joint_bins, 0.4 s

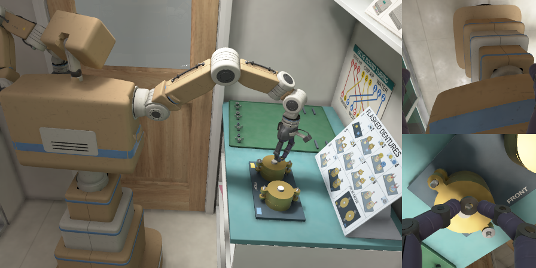R joints 17 135 -86 75 -33 57 -73, -9 -746 123, 0 1 -100, -74 67 0, 16, tips 0 -17 146, 0 16 146. L joints 139 19 -80 140 -65 46 -45, 185 129 172, 0 0 -100, 0 -100 0, 126, tips 0 75 146, 0 -74 147. Torso joints 432. Base. Camera -1009 -487 895, 82 4 -57, 7 -100 4

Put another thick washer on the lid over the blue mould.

148 103 61 64 169 168 62 2 128 128 128 128 128 128 128 128 128 128 128 128 128 255 128 128 128 128 128 128 128 128 128 128
